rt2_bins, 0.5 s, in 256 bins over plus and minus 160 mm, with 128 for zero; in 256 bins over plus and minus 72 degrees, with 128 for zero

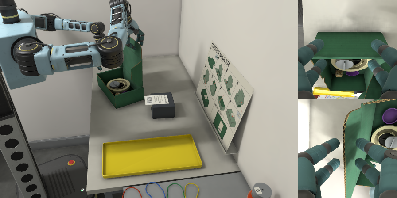R 568 -62 1077, 37 7 -92, -93 0 -38, 23, tips 18 -19 131, 19 20 131, -19 20 131, -19 -20 131. L 473 149 878, 1 -34 -94, 100 0 1, 70, tips 18 43 131, 19 -43 131, -19 -43 131, -19 43 131. Base. Camera 31 -1159 1615, 39 71 -59, 87 -49 -1

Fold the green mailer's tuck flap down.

0 128 128 128 128 128 128 246 128 136 128 128 121 128 128 121 128 128 135 128 128 128 128 128 128 128 95 128 128 128 128 128 128 128 128 128 128 128 128 128 128 128
